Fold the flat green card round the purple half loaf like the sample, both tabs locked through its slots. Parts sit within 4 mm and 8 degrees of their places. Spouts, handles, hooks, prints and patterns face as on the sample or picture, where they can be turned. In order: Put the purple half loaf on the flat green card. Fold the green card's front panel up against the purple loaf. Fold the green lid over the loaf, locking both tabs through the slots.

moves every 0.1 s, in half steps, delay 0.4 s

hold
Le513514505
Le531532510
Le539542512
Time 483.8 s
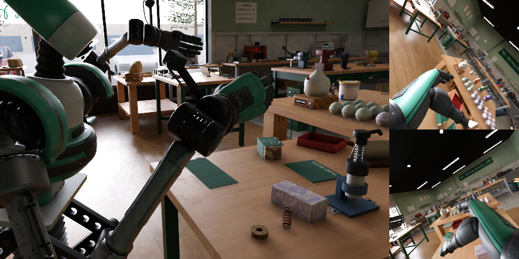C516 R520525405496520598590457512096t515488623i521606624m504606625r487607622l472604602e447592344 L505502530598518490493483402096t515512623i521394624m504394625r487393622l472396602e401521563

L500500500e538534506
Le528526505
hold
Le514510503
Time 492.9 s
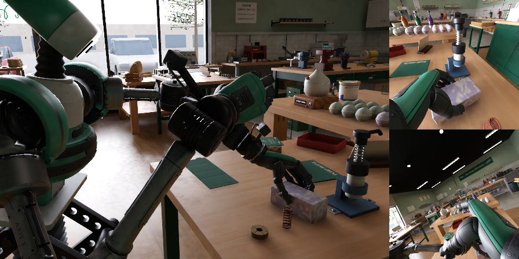C516 R520525405496520598590457512096t515488623i521606624m504606625r487607622l472604602e446592343 L564597429529582450410505456055t515488625i521417625m504419625r487422621l473412610e482544513

L497430502
L498442501
L500462500
L499480498
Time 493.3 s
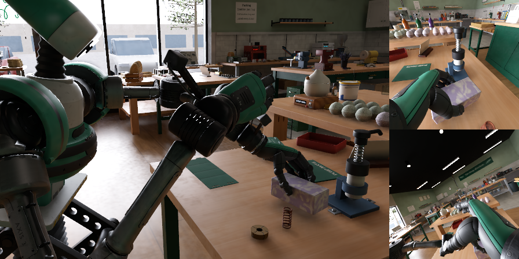C516 R520525405496520598590457512096t515488623i521606624m504606625r487607622l472604602e446592343 L564588429529582450410505456055t515488625i521417625m504419625r487422621l473412610e482540514

hold
hold
hold
B500501499
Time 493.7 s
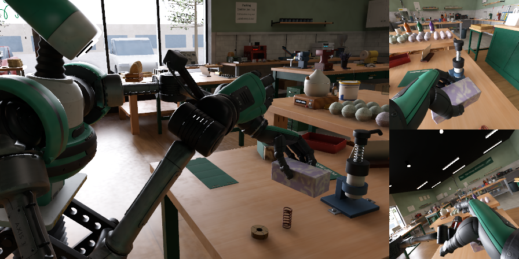C516 R520525405496520598590457512096t515488623i521606624m504606625r487607622l472604602e446592343 L564579429529582450410505456055t515488625i521417625m504419625r487422621l473412610e482536514

B499503497
B498506494
B496510490
B495514487
B494518484
B493521480
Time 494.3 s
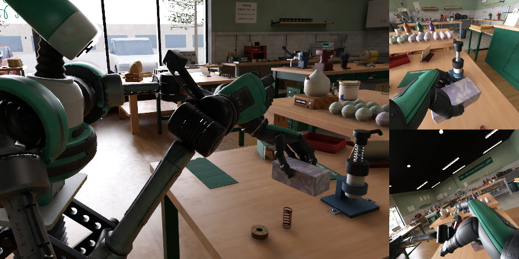C516 R519526405497520598590457512096t515488623i521606624m504606625r487607622l472604602e445592344 L564579428529582450410505457055t515488625i521417625m504419625r487422621l473412610e482536514

B492524477
B491527474
B490531471
B489534468
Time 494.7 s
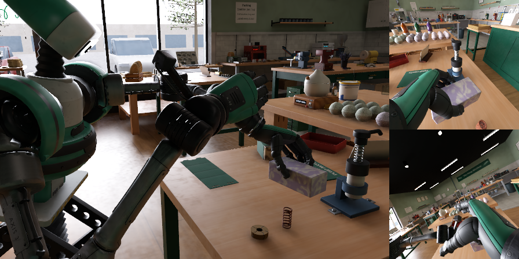C516 R516525407501520598590457508096t515488623i521606624m504606625r487607622l472604602e438592349 L561579428527582449408505461055t515488625i521417625m504419625r487422621l473412610e483536518

B489537465
B488539462
B487542459
Lt501468492i499518498m501511498 B486545457
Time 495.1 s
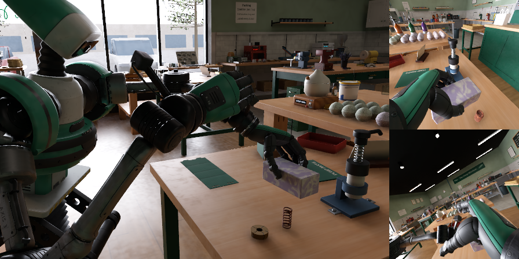C516 R509526409509520598590457501096t515488623i521606624m504606625r487607622l472604602e426592359 L556579427522582447405505468055t515488625i521417625m504419625r487422621l473412610e485536523

B485548455
B485550453
B484552451
B484554449
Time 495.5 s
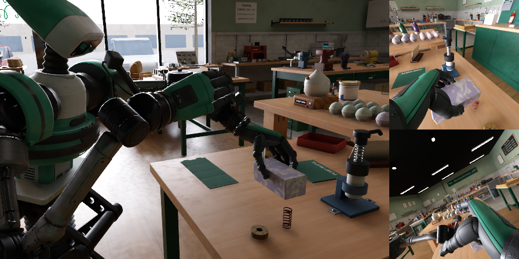C516 R499526414520520596590457490096t515488623i521606624m504606625r487607622l472604602e411592374 L548579426516582445402505479055t515488625i521417625m504419625r487422621l473412610e489536530

B483556447
B483558445
B483559444
B483560443
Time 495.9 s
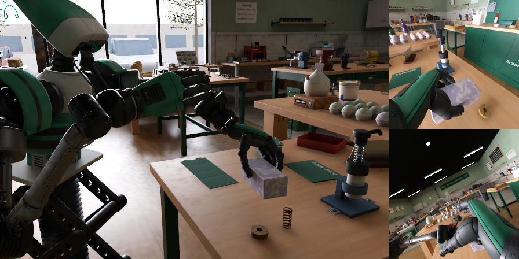C516 R489525422533520592588457478096t515488623i521606624m504606625r487607622l472604602e396592395 L538579427508582443400505493055t515488624i520417625m504419625r487422621l473412610e495536538

B482561442
B481562441
B481563441
B482563441
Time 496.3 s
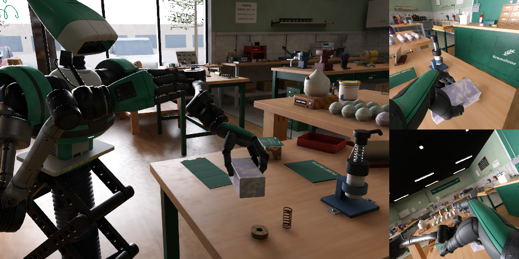C516 R478525432548520586583457464096t515488623i521606624m504606625r487607622l472604602e382592421 L528579429499582442401505509055t515488624i520417625m504419625r487422621l473412610e503536545

B482563440
B482563440
B481563440
B481563441
